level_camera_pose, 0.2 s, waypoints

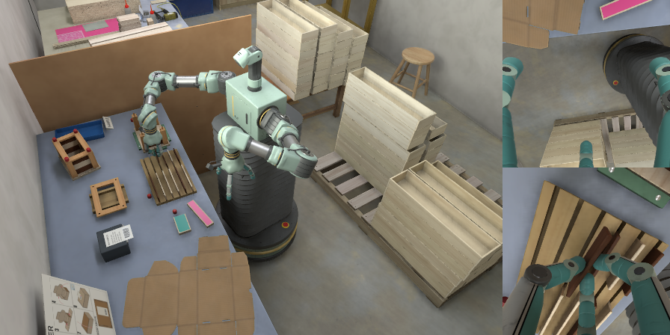R -498 1363 1436, 0 100 0, 93 0 36, 12, tips 0 -10 147, 14 9 147, -14 9 147. L -71 1125 1019, 0 100 0, -76 0 65, 142, tips 0 82 147, 71 -41 147, -71 -41 147. Base. Camera 1444, 0 72 70, 100 0 0
R376841609500600500593500536012t500500500i500500500m500500500 L482781505500600500424500565142t500500500i500500500m500500500 B500500500

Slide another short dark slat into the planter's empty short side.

R373822616500600500600500503000t500507496i501494499m499494500 L482781505500600500425500566142
